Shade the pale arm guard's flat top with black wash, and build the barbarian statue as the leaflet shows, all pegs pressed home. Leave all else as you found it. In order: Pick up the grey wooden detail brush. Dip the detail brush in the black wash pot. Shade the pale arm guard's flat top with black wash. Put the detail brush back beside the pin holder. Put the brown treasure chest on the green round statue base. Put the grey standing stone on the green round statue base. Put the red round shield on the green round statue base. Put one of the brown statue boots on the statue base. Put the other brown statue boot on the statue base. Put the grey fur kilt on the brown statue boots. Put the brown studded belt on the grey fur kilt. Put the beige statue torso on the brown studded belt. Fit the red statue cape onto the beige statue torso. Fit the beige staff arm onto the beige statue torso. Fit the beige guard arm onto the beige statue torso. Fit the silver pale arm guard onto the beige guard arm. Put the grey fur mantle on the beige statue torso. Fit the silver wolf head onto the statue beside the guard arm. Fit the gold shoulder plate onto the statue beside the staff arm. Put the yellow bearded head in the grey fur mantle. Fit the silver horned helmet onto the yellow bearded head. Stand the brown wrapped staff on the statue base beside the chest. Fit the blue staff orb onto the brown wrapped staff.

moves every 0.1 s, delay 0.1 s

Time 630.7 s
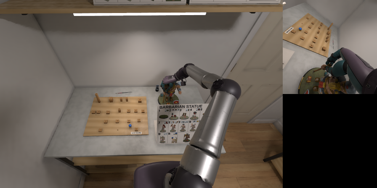C548 R550676415498600502402498521003t515538624i524554625m506557625r490543556l478542551e583590330

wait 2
R500502498t500506499i499497500m500497499
Rt500501500i500501500m500500501
Rt500498500i500502500m500502500
Rt500496500i500504500m500504500
Rt500496499i500505499m500505499
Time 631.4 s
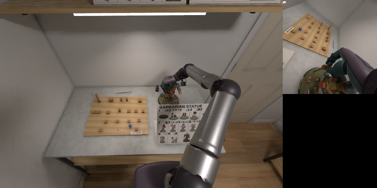C548 R546674419498600502403498522009t515534624i523557625m506560625r490543556l478542551e579587334

Ri500504500
Rt500498500i500504500m500502500r500499502l500499501
Rt500498501r500498506l501498505
Ri500502500r500499504l500498504
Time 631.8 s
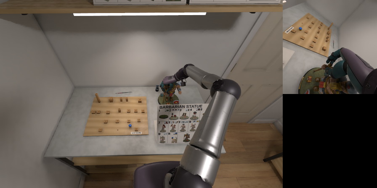C548 R550677414498600502402498521016t515532624i523562625m506563625r490542558l478541552e584591330

Rr500498504l501498506
R499496499r500499505
R499490499l501499504
R499481499
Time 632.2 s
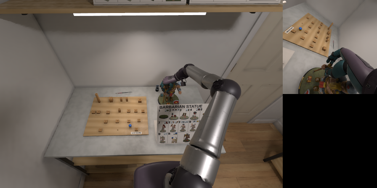C548 R550675415498600502402498521017t515531625i524563625m506563625r490540565l479539559e583590330

R500471499500499500500r500500502
R497468497500498499500
R493473493500496499500
R484486486499493499500
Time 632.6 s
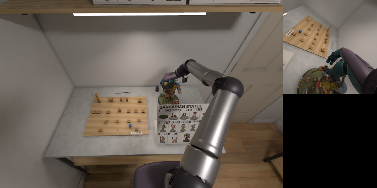C548 R549667414499600503402498519017t515531625i524563625m506563625r490540566l479539559e582585328

R474502479499491499500
R464514472499489499500
R457522466499488499500
R452526462500486498500
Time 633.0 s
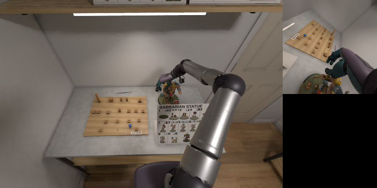C548 R537671404500600501400500506017t515531625i524563625m506563625r490540566l479539559e581582328

R450527460500486498500
R450527459500485498500
R450527459500485498500
R450527460500485498500
